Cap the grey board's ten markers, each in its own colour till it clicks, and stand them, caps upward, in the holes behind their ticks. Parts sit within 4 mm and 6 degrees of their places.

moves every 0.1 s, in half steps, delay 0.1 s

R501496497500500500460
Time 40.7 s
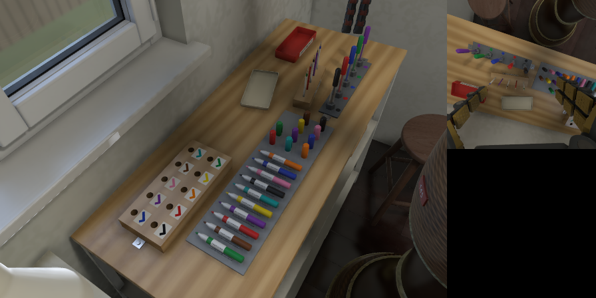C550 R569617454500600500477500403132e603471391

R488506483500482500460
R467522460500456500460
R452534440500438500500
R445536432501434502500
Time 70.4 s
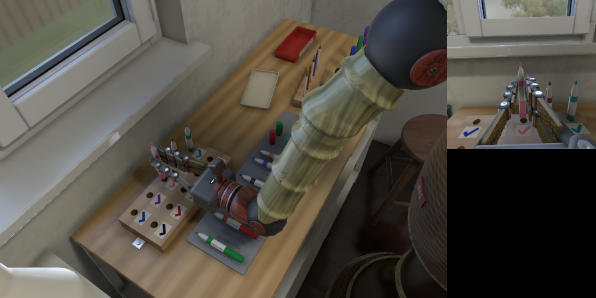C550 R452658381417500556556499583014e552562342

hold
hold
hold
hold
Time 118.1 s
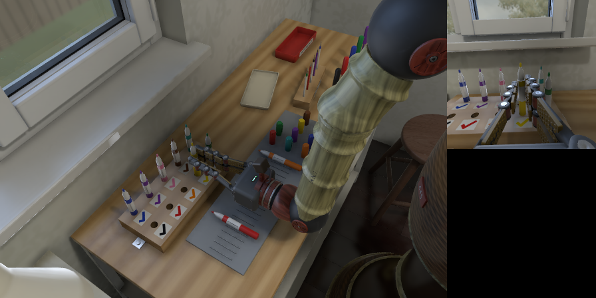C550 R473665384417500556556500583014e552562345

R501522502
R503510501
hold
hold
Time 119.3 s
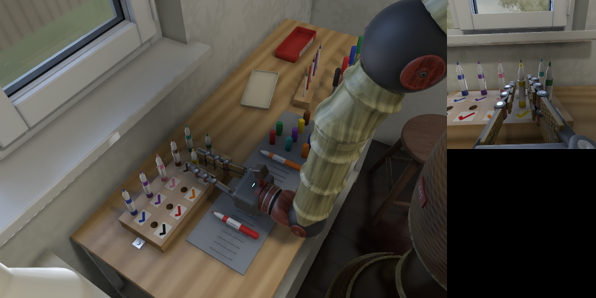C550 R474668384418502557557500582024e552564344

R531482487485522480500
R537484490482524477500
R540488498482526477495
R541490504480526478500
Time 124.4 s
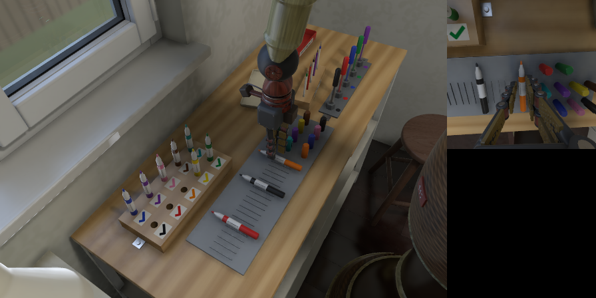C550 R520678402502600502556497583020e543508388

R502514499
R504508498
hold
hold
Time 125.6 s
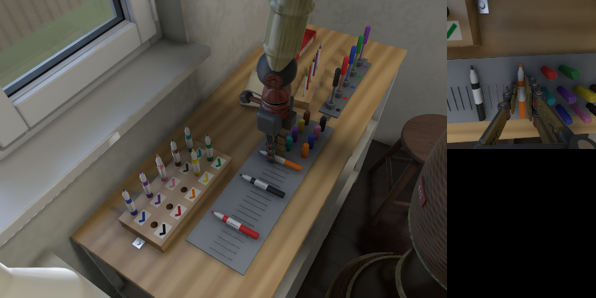C550 R520682403502600503556496583015e541512389

hold
hold
hold
hold
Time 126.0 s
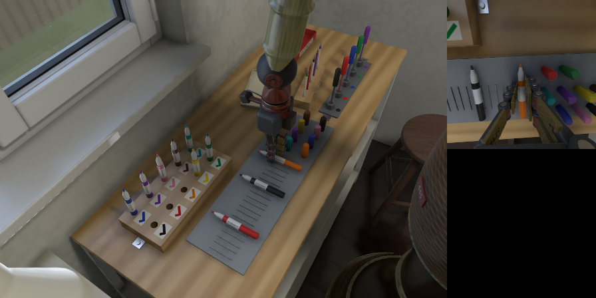C550 R520682403502600503556496583014e541512389

R505494502503500503500
R503488503505502507500
R501484502506502508500
R501482502505502507500
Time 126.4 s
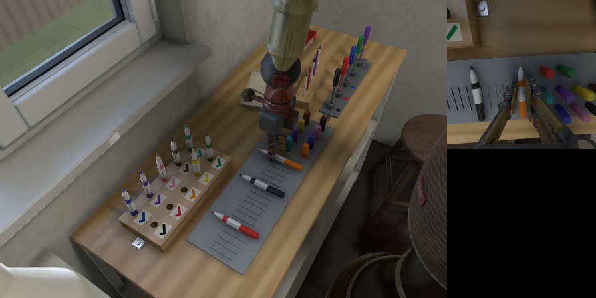C550 R520681403498600506557496582014e542509388

R504484498505502507500
R500486496506504508500
R502486495506504508500
R505486496506502508500
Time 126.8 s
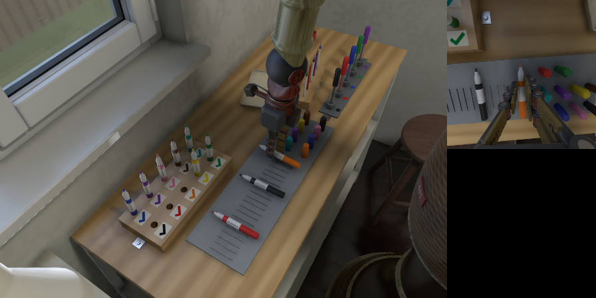C550 R519678404494599508558497581014e544507386

R508486494508502509500
R510486489508504509500
R503484488508506509500
R500484489508504509500
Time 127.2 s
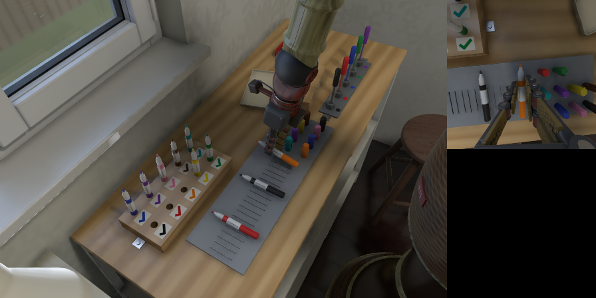C550 R518675403487598514560497580014e554507380

R496484491507504510500
R496482491507504512500
R491478489513504514500
R485474485514506518500e545510452
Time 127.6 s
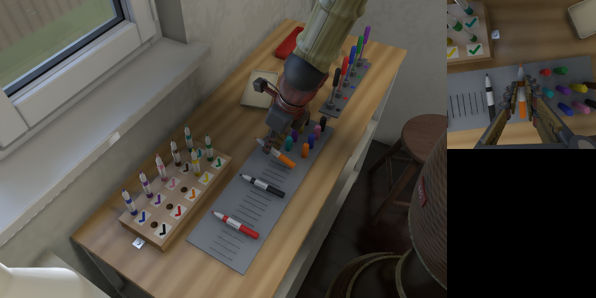C550 R516671401479595522564497577014e571509368

R480472478515506520500
R466472471520508526500
R457468466525508528500e545530437
R456468463525506528500
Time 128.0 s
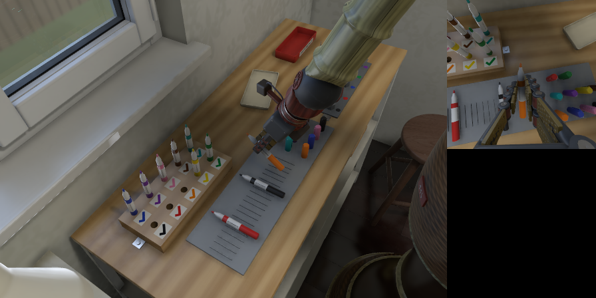C550 R510665396466588535568497574014e580512359

R447470462525502528500
R442472462526500530500e471522458
R441476460526500530500e457526460
R441478460526498530500e448534461
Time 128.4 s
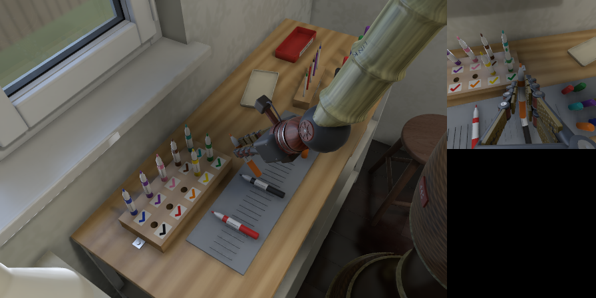C550 R498659387450570551570497572014e580516348

R441480460525496528500e442538462
R440480463525492528500e438546463
R442484466526492530500
R444488472524490531500e440566472
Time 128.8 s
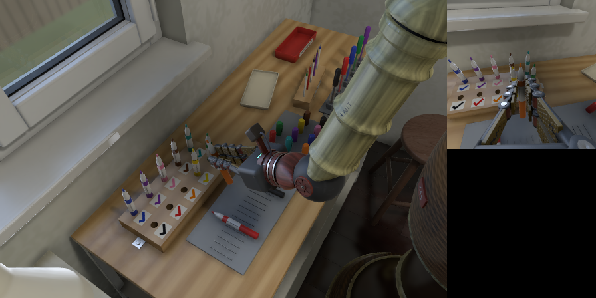C550 R482655377434543561567498574014e566527337

R446490475523490529500
R446494482522488530500
R454500489522488530500
R462502497522486530500
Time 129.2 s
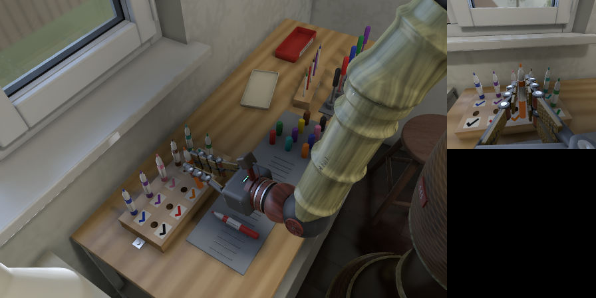C550 R471654372423520561562500579014e559538334

R467506503521486528500
R483514505512492517500
R498520505
R504512505
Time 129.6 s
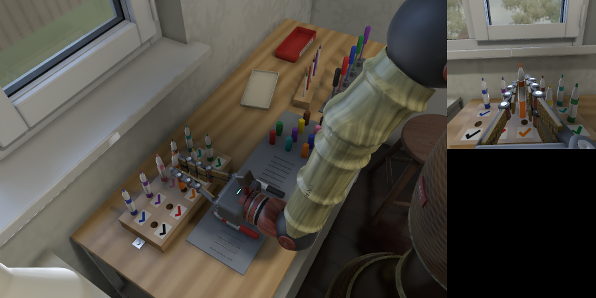C550 R465657372417500556556500583014e555556336

hold
R503498503500500500500
hold
hold
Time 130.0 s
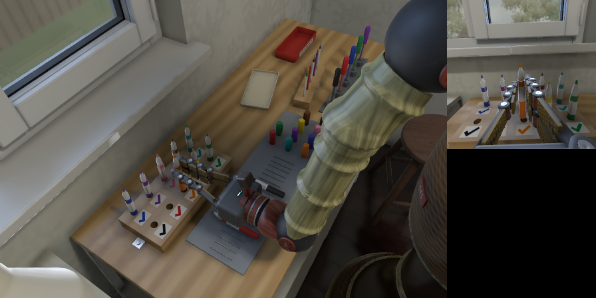C550 R465658372417500556556500583014e555558336

R503502503
R505508502501500502500
R505510502
R503512501
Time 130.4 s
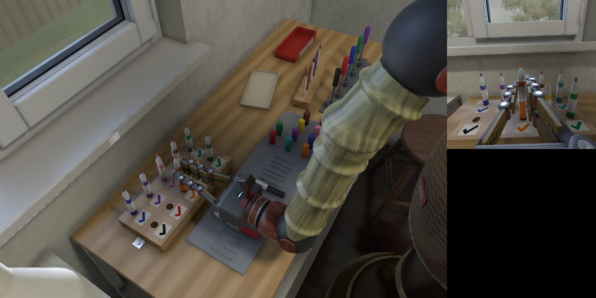C550 R466660372417500556556500583014e554559336

R501520502
R501530502
R503530501
R503520501
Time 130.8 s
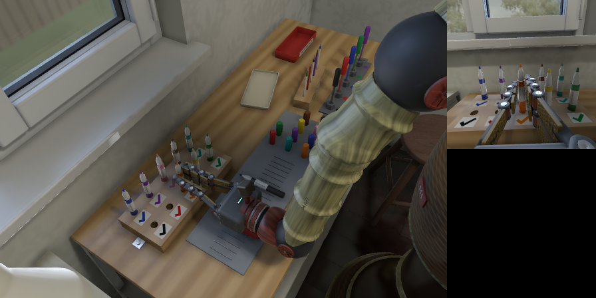C550 R465666373417499556556500583014e553566336

R503508501
hold
hold
hold
hold
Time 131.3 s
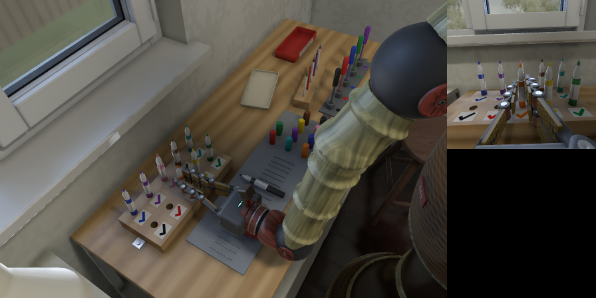C550 R465668372417500556556500583014e553568336

R503496503
hold
R502496504
hold
hold
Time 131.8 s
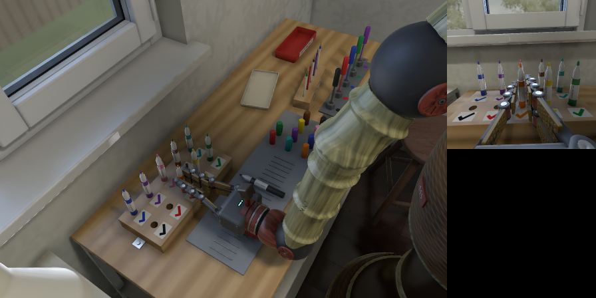C550 R465668373417500556556500583014e553567336

hold
R503496501500500500510
hold
hold
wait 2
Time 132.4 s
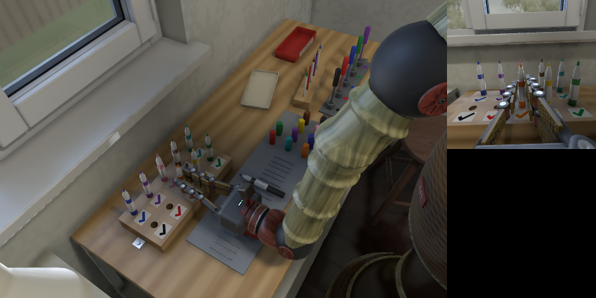C550 R466668373417500556556500583020e553567336

hold
R510494498495504493500
R521488489488510481500
R530482483480514474500
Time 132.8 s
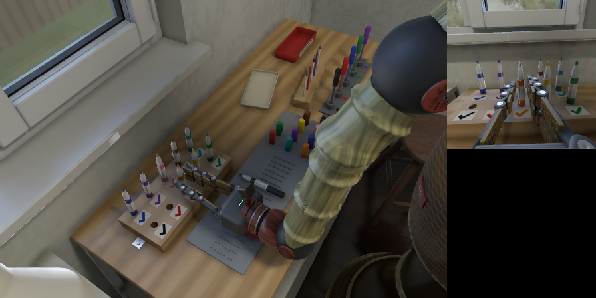C550 R467667372419508558559500581025e554561334

R532484484477514471500
R531490487477514471495
R529494487477514471500
R527498486475512472500
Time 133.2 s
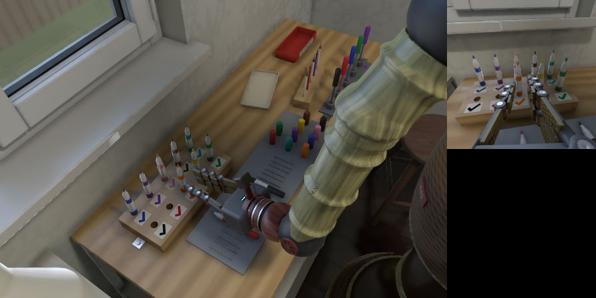C550 R473665368428531562565500576025e555547331

R524498485472512471500
R527500486472510471500
R525502487472506471500
R525506487472504471500
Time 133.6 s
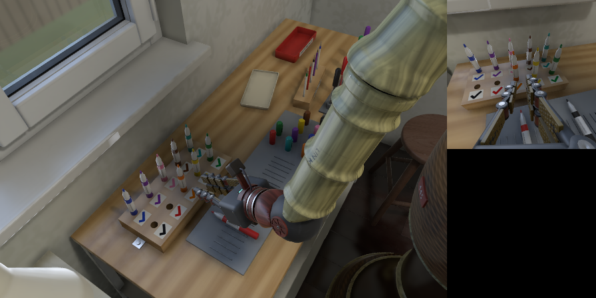C550 R479666365444560557571499571020e557528331

R520506487470502471500
R520508485470500471500
R518506486470498471500
R519508488470496471500
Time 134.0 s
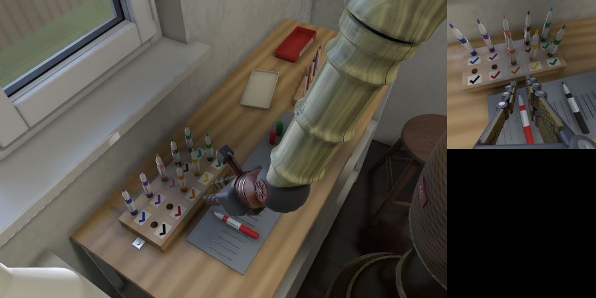C550 R483668361459581542571499571020e555517336

R517510488473494472500
R515510489476492474500
R513510490476490475500
R512508493477490477500
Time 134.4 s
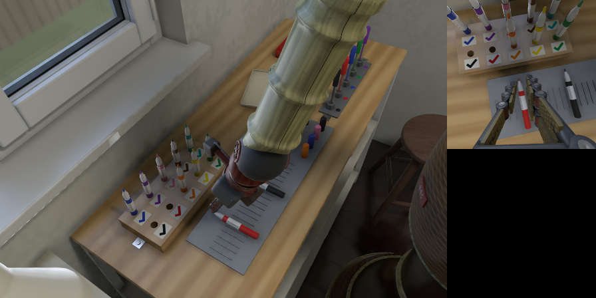C550 R485671359472592526567499574020e549512340

R511506495483492481500
R510506498487492486500
R510506498490494487500
R510504498490494487500
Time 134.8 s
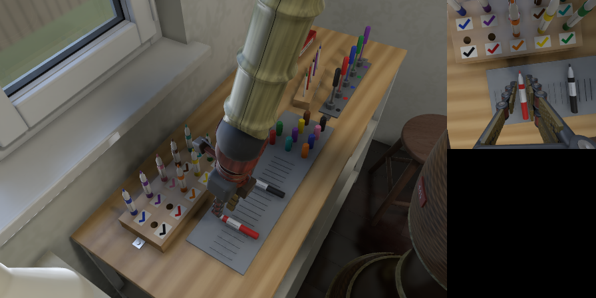C550 R487673358484598514562499578020e536507346

R510506498490494487500
R506506499488492488500
R506506498487492486500
R506504498487492484500
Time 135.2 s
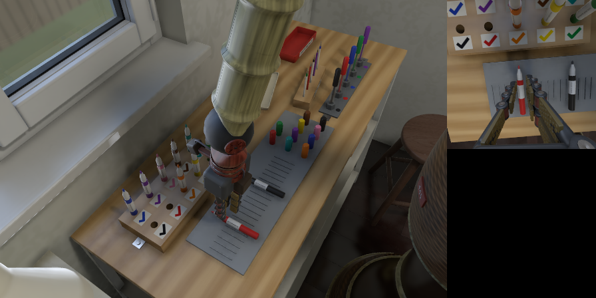C550 R488675357494600506558499581020e532508349

R503500497491494489500
hold
hold
hold
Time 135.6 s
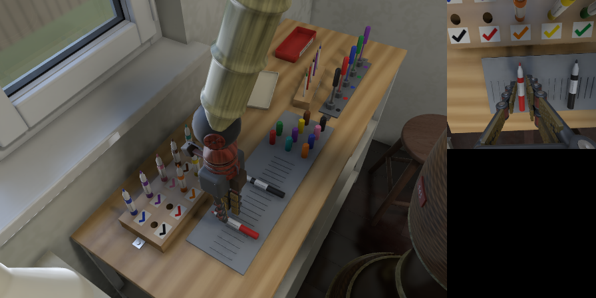C550 R489676356500600500556499583020e531510352

R504508498
R504522498
R504526498
R502522499
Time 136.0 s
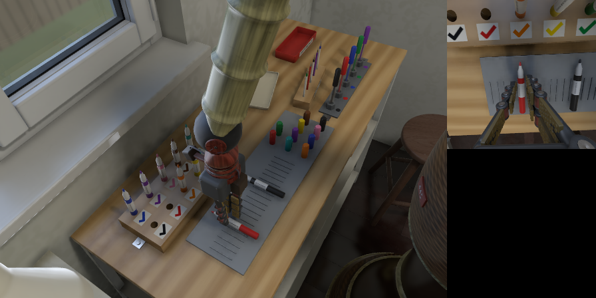C550 R489679356500600500556499583020e530512352

R503514501
R501506502
R501500502
hold
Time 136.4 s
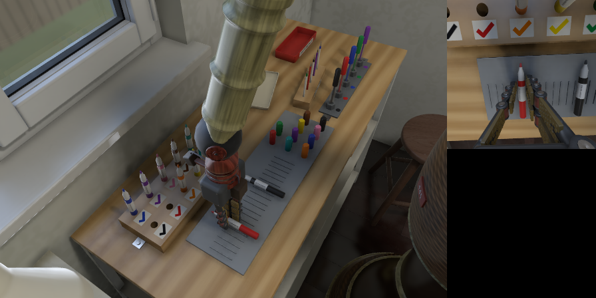C550 R489682356500600500556500583019e528515352

R503500501498498501481
hold
R503500503500500500500
hold
